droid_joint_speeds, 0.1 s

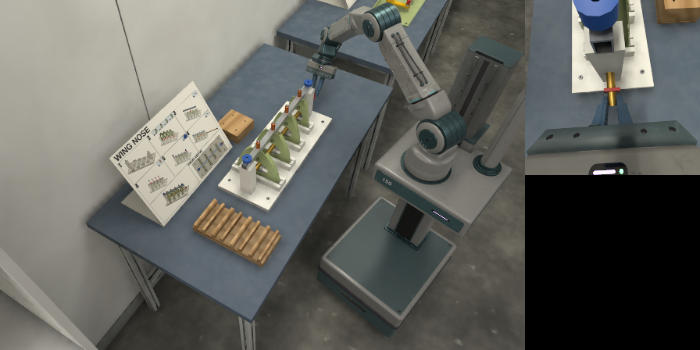R joints 102 53 -10 83 36 67 -143, -26 -540 84, 48 11 -87, 22 -98 0, 15. Torso joints 530. Base. Camera 1114 244 1255, -45 -43 -78, -69 73 0

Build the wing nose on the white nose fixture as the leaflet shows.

[-0.04, -0.04, 0.01, 0.06, 0.01, -0.04, 0.02, 1.00, 0.000, 0.000, 0.000, 0.00]
